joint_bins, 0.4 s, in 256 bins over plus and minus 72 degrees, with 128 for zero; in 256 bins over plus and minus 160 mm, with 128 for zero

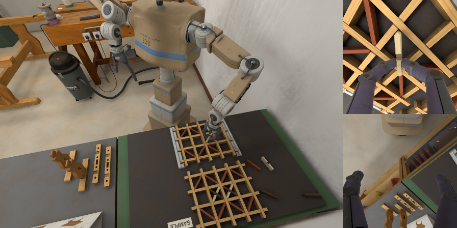R joints 131 -6 -110 89 -65 41 98, 345 -24 338, 0 0 -100, 0 100 0, 126, tips 0 -74 146, 0 74 147. L joints 67 74 -88 91 -69 -5 15, 305 510 72, 0 -3 -100, 0 100 -3, 3, tips 0 9 145, 0 -10 146. Torso joints 580. Base. Camera 777 601 881, -49 -37 -79, -56 83 -4

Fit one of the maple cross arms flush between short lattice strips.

128 128 128 128 128 128 128 255 128 128 128 128 128 128 123 133 128 134 139 126 127 0 128 128 128 128 128 128 128 128 128 128
